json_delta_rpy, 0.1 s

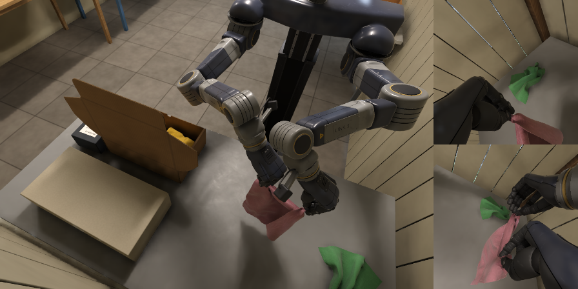R 561 50 1042, 1 0 -100, 34 94 0, 0, tips 10 44 122, 17 53 124, 6 45 62, -10 43 56, -22 42 51. L 605 176 1052, 0 0 -100, -8 -100 0, 0, tips 12 -46 123, 21 -50 126, 1 -49 127, -13 -47 122, -28 -49 109. Base. Camera 918 31 1642, -55 -21 -81, -40 91 4

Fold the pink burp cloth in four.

{}
